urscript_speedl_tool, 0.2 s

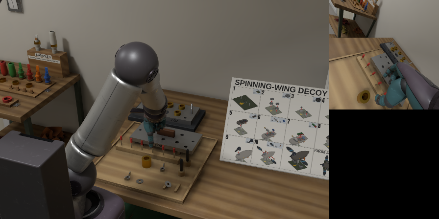R -59 844 1278, 0 100 1, -6 -1 100, 36, tips 15 12 124, 15 81 126, 6 44 74, -10 40 66, -21 39 59. Base. Camera 943, -1 49 87, 100 1 0

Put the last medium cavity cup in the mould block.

speedl(in_tool([0.027, -0.052, 0.103, 0.00, 0.00, 0.00]), a=5)
rq_move(161)
set_thumb([0.000, 0.000, 0.000])
set_index([0.000, 0.000, 0.000])
set_middle([0.000, 0.000, 0.000])
set_ring([0.000, 0.000, 0.000])
set_little([0.000, 0.000, 0.000])
set_base([0.000, 0.000, 0.00])
